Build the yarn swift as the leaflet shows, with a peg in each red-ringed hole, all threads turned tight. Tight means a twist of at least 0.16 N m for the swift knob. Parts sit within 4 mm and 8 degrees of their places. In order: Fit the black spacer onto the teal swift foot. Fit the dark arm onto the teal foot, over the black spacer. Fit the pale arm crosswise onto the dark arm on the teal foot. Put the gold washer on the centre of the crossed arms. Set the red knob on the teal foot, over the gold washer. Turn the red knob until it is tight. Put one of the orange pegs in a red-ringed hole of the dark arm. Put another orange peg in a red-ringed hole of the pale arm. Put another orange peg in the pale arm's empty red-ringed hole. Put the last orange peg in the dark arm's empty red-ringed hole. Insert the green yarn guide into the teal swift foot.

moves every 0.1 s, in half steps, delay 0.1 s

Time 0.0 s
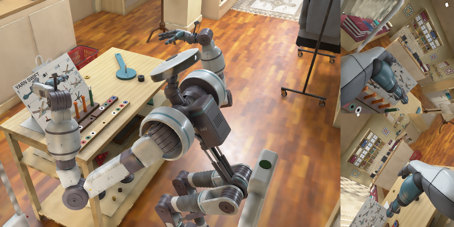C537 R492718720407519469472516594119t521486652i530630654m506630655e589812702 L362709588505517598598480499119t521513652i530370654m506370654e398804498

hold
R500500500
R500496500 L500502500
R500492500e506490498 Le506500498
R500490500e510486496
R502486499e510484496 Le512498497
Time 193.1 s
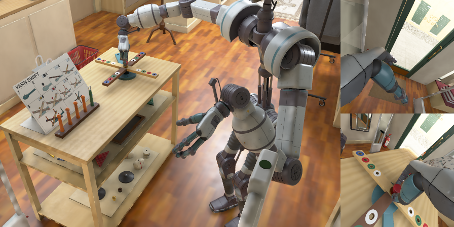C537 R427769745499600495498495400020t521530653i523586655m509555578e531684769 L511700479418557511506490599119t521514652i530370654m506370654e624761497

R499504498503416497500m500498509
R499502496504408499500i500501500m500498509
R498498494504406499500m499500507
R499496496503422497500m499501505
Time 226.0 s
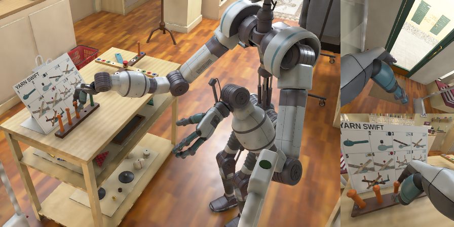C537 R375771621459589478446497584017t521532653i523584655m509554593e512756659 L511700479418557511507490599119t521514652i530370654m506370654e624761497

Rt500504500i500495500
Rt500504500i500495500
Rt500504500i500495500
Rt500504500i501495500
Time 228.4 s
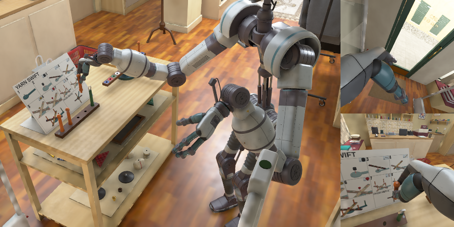C537 R375747661460589477446497584002t522541653i524572654m509555579e510754684 L511700479418557511507489599119t521514652i530370654m506370654e624761497

R505470609e506490566
R510480612502500499500e512492570
R515486612e517496568
R518494609e524500564
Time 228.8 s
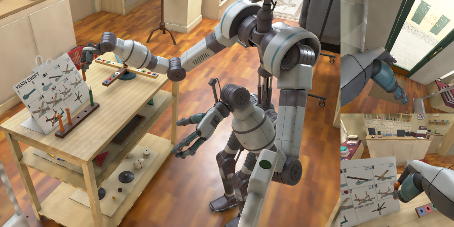C537 R376743681460589478446496584002t522541653i524572654m509555579e512752694 L511700479418557511507489599119t521514652i530370654m506370654e624761497

R520504608e529500564
R519508611
R517508611
R517508611
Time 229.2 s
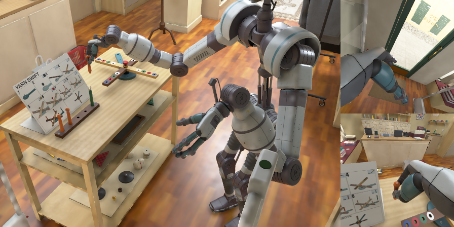C537 R380743703460589478446496584002t522541653i524572654m509555579e517752707 L511700479418557511507489599119t521514652i530370654m506370654e623761497

R517508611500500500500
R515506612
R514508610
R514508610e525486555
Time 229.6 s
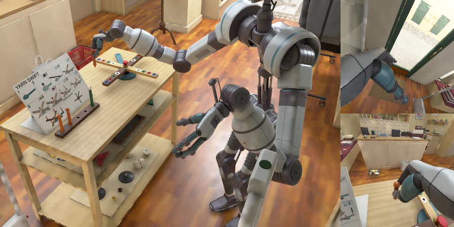C537 R383744729460589478445496584002t522541653i524572654m509555579e524751720 L511700479418557511507489599119t521514652i530370654m506370654e624761497

R514510610
R515512612
R513514608500500500500
R512518598
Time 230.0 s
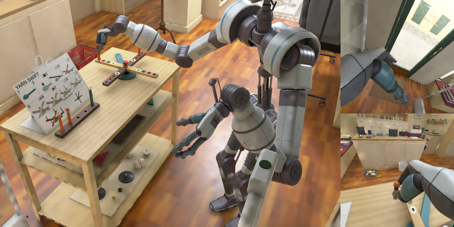C537 R386747752460589478445496584002t522541653i524572654m509555579e528747730 L511700479418557511507489599119t521514652i530370654m506370654e623761497

R510522582
R507528551
R504530522
R501522504
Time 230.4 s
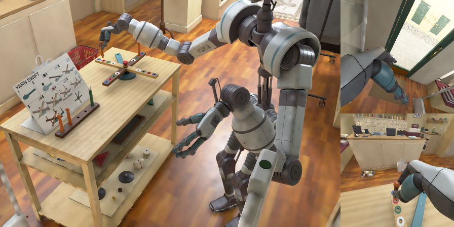C537 R388751766460589477445497583002t522541653i524572654m509555579e530746733 L511700479418557511507490599119t521514652i530370654m506370654e623761497

hold
hold
hold
R500504500499500498500
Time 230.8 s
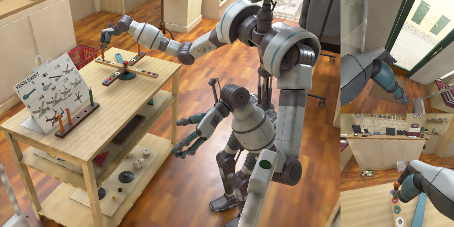C537 R388753766460589478445496584002t522541653i524572654m509555579e531747733 L511700479418557511506490599119t521514652i530370654m506370654e623761497

R500506500497500499500
R500506500497500497500
R499504498
hold
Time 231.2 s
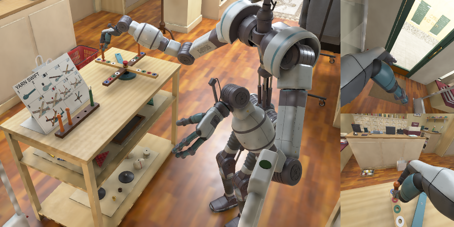C537 R388754766461589476445498584002t522541653i524572654m509555579e530747733 L511700479418557511506490599119t521514652i530370654m506370654e623761497

hold
R500500500
hold
R500502500498500501500
hold
R500506500
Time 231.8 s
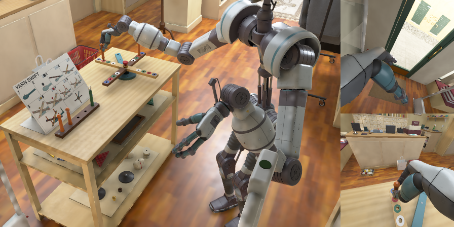C537 R388755766461589476445499584002t522541653i524572654m509555579e530747733 L511700479418557511506490599119t521514652i530370654m506370654e623761497

R500508500
R499510503
R497512503497500497500
R495514504495500493500
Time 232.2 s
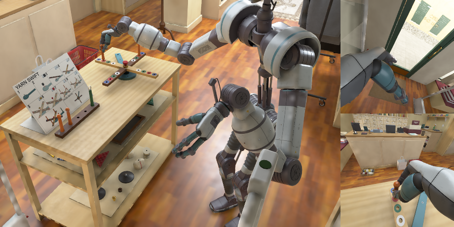C537 R387757766462589475445500584002t522541653i524572654m509555579e530747732 L511700479418557511507490599119t521514652i530370654m506370654e623761497

R493514503497500493500
R493512503497500493500
R494512502
R496508501499500496500
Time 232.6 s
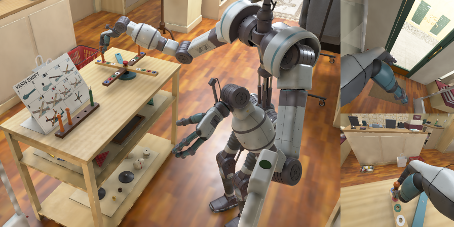C537 R386759767466590473445505584002t522541653i524572654m509555579e527744732 L511700479418557511506490599119t521514652i530370654m506370654e623761497

hold
hold
hold
R500506500t502516495i502485495m500501499
R500510500t503517495
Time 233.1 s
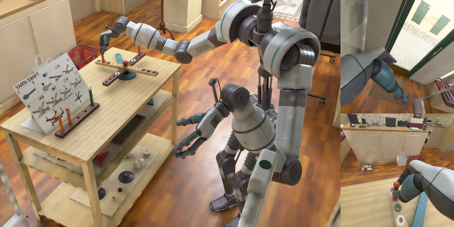C537 R386760767467590473445505584002t522541653i524572654m509555579e526744732 L511700479418557511506490599119t521514652i530370654m506370654e623761497

R502514499
R502514499
R500514500
R500512500
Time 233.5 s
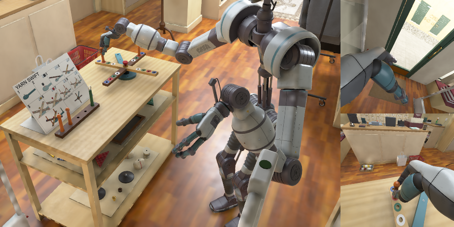C537 R386762767467590473445505584002t522541653i524572655m509556578e527745732 L511700479418557511507489599119t521514652i530370654m506370654e623761497

hold
hold
R499500498501500502500
R501492497501500504500
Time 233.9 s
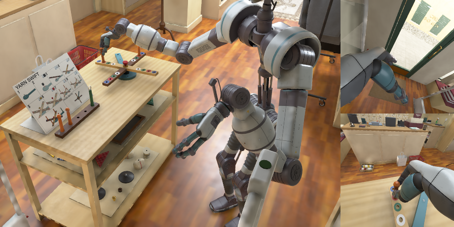C537 R386763767466590473445505584002t522541653i524572655m509556578e527745732 L511700479418557511506489599119t521514652i530370654m506370654e623761497

R505488496502500506500
R507484495503500507500
R507488497503500507500
R504490499
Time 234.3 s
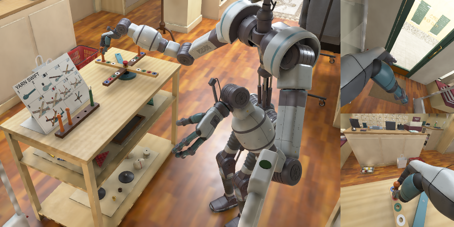C537 R387760766463589474445501584002t522541653i524572655m509556578e529747732 L511700479418557511507490599119t521514652i530370654m506370654e623761497

R502494499501500502500
R500496500
hold
hold
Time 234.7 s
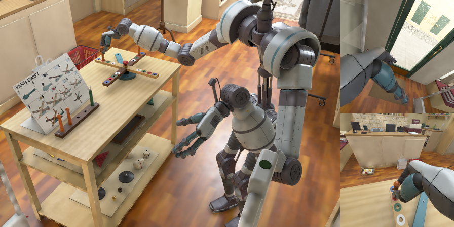C537 R388759766461589475445500584002t522541653i524572655m509556578e531748732 L511700479418557511507490599119t521514652i530370654m506370654e623761497

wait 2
R500502500t501512496i502488496
R500504500t500504499i500496499
Rt500499500i500501500
hold
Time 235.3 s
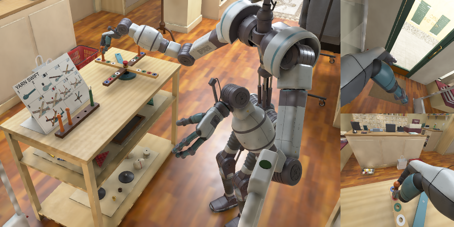C537 R388760766461589475445500584003t522541653i524573655m509556578e531748732 L511700479418557511506490599119t521514652i530370654m506370654e623761497

Ri500501500
Rt501499500
Rt501497500i500503500
Rt500493500i499508500m500498503
R500498500t499490500i498512500m500499505
R501494502m500499510
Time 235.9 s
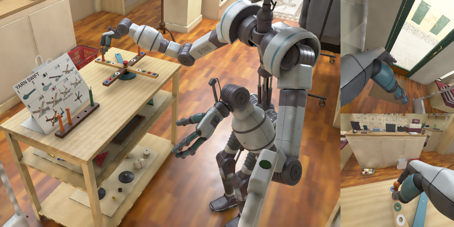C537 R388760766461589475445500584012t522535653i523580655m509555580e531748732 L511700479418557511506490599119t521514652i530370654m506370654e623761497

R509480507m500499509
R519464510m500498505
R528446511500498500500m500499504e514488525
R533434502m499500503e516488526
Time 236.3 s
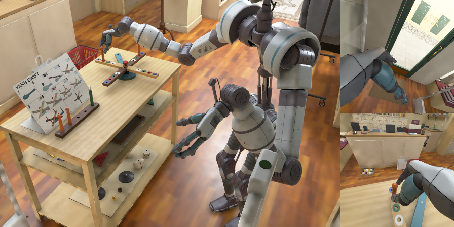C537 R389756767461589475445500584021t521529653i522587655m509553589e531748733 L510700479418557511507490599119t521514652i530370654m506370654e623761497

R531426473500496500500
R525430437500494500500m500501502
R513442405500492500500m500501501
R506454391500490500500
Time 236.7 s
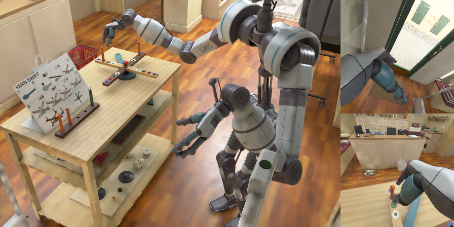C537 R396742762461589474443499582021t521528653i522587655m508553592e534747736 L511700479418557511507490599119t521514652i530370654m506370654e624761497

R499470385500490500500
R494480383500492500500e483510472
R489488382498494501500e479510467
R488494383498494501500
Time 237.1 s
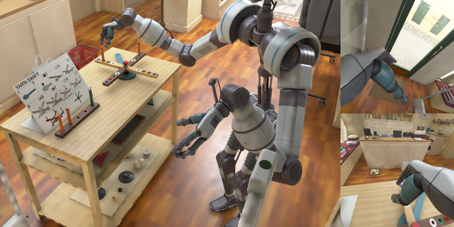C537 R396735740462589473439498579022t521528653i522587655m508554592e532749731 L511700479418557511506490599119t521514652i530370654m506370654e623761497

R487500381497494499500
R485504382500494500500
R483508382500494500500
R482514385500494500500
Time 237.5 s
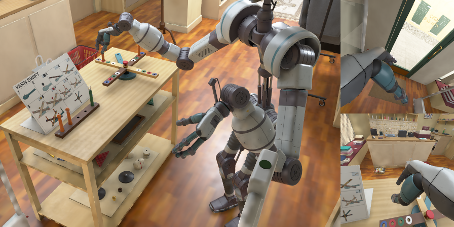C537 R394734716463588471436498577022t521528653i522587655m508554592e527752722 L511700479418557511506490599119t521514652i530370654m506370654e623761497

R482514385e475510452
R482518385500496500500
R480520386500494500500
R478520386
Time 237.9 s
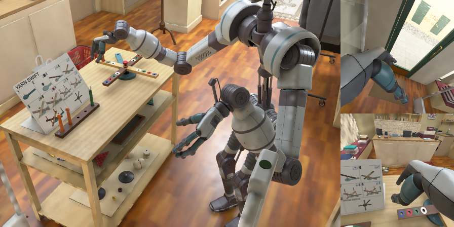C537 R390738689464589471433498574022t521528653i522587655m508554592e520754709 L511700479419557511506490599119t521514652i530370654m506370654e623761497

R478522386500496500500
R480524386500496500500
R481524387500496500500
R481522387501496502500e481502439
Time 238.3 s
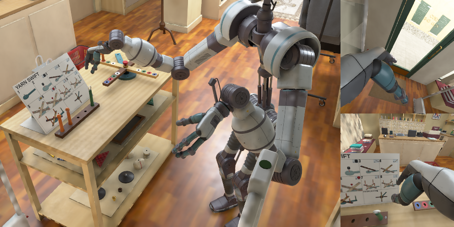C537 R386741669465589470431498573022t521528653i522587655m508554592e517756699 L511700479419557511506490599119t521514652i530370654m506370654e623761497

R478524386501496502500e481498439
R478526386501496502500
R479526388500496500500
R481530387500496500500
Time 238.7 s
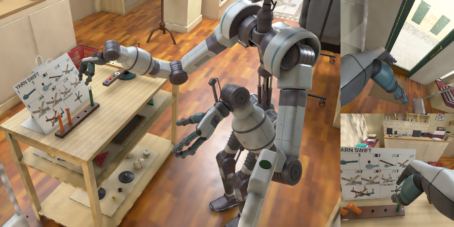C537 R381747643465589469429497571022t521528653i522587655m508554592e512755682 L511700479418557511506490599119t521514652i530370654m506370654e623761497

R477530389500496500500
R476534391501494502500
R474540403e485488444
R475546417501496502500
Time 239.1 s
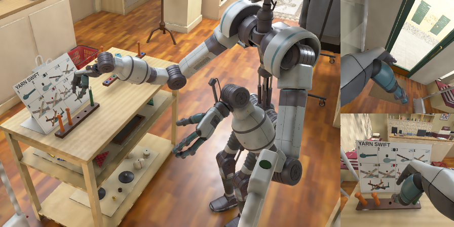C537 R377752623467589469427497569022t521528653i522587655m508554592e509754670 L511700479418557511506490599119t521514652i530370654m506370654e623761497

R476548443
R476546466
R480546480
R481544484
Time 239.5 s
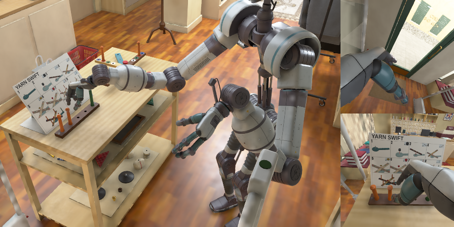C537 R371763609467589469426496567022t521528653i522587655m508554592e507752661 L511700479418557511506490599119t521514652i530370654m506370654e623761497

R481540484
R484534485
R492520490
hold
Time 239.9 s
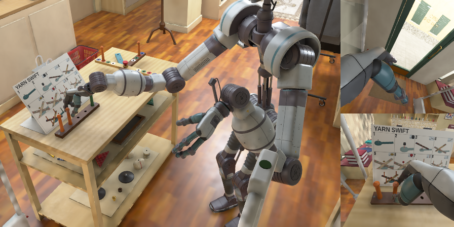C537 R368770606467589468426496567022t521528653i522587655m508554592e506751658 L511700479418557511506490599119t521514652i530370654m506370654e623761497

R501500502
hold
hold
hold
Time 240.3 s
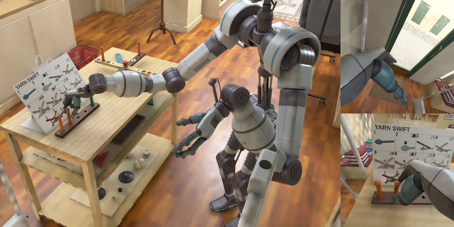C537 R368771606466589468426496567022t521528653i522587655m508554592e506751658 L511700479418557511507490599119t521514652i530370654m506370654e623761497

R498500501
hold
hold
hold
R498502501t500503500i501495500
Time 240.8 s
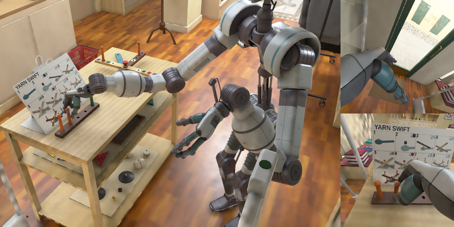C537 R368771606466589468426496567022t521528653i522587655m508554592e506751658 L511700479418557511506490599119t521514652i530370654m506370654e623761497

R496502501t500504500i501494500
Rt500504500i501494500
Rt500504500i500494500
Rt500503500i500494500
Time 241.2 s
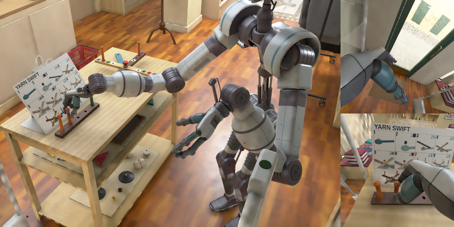C537 R367771606466589468426496567014t521533653i523580655m508554593e506751658 L511700479418557511506490599119t521514652i530370654m506370654e623761497

Rt500503500i501494500
Rt500503500i501494500
Rt500504500i501494500
Rt500504500i501494500
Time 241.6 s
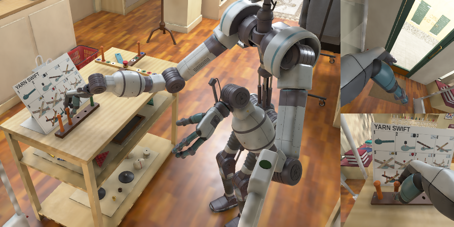C537 R367771606466589468426496567007t522536653i524574655m508554593e506751658 L511700479418557511506490599119t521514652i530370654m506370654e623761497

Rt500504500i501494500
Rt500502500i500496499
R500500500t500508498i501492497m500500498
Rt501514496i502487495m500499496
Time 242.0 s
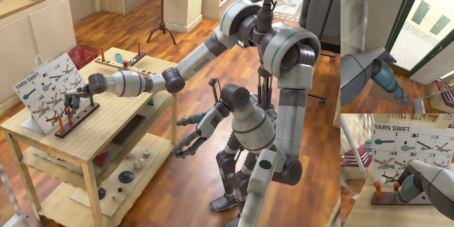C537 R367771606466589468426496567004t522537654i524570656m508554593e506751658 L511700479418557511506490599119t521514652i530370654m506370654e623761497

R500496500t501515495i502486494
R500482500t502516495i503484494m500500496
R500464500m500500496
R505446507t502515496m500500496
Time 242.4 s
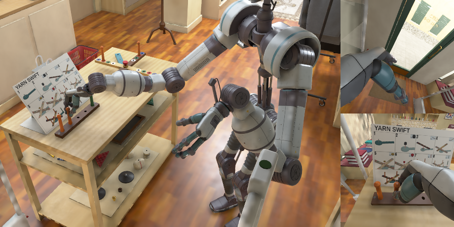C537 R367768606466589468426496567002t521539653i525570655m508554587e506750658 L511700479418557511507490599119t521514652i530370654m506370654e623761497

R513436518m500500496e493494520
R533434541
R551438562t503515496m500500496
R564448578
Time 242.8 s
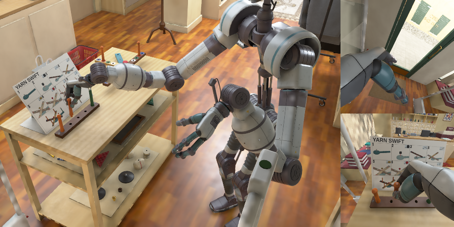C537 R372756612466589468426496567002t521539653i525569655m508554583e505750662 L511700479418557511507489599119t521514652i530370654m506370654e623761497

R567454581499498498500m500501497
R569460585e533526575
R569466585e535524576
R569468587m500501499e537522574
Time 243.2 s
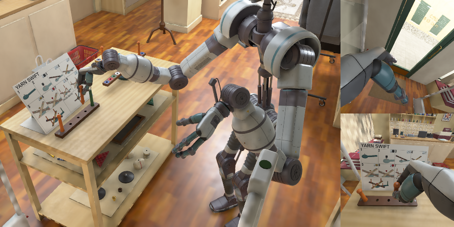C537 R387746630466588468426496567002t521539653i525569655m508555580e514758679 L511700479418557511507489599119t521514652i530370654m506370654e624761497

R572472588e540520571
R572472588e542518572
R572474588e544516571
R573478590e546514570
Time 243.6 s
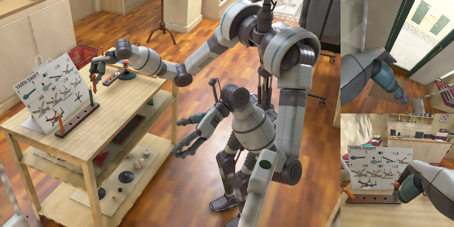C537 R400741646466588468426496567003t521539653i525569655m508555579e520761690 L511700479418557511507489599119t521514652i530370654m506370654e624761497

R573480590e550512569
R573482590e552510568
R573484590
R573490590t504516496
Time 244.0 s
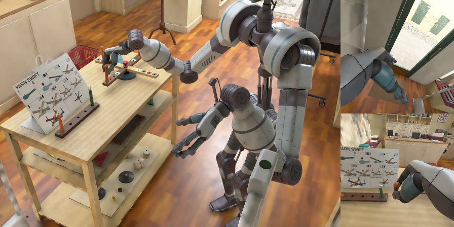C537 R417737666466589468426496567003t521539653i526569655m508555579e534764707 L511700479418557512507489599119t521514652i530370654m506370654e624761497

R573490590
R575494591
R575498591e576508559
R575502591
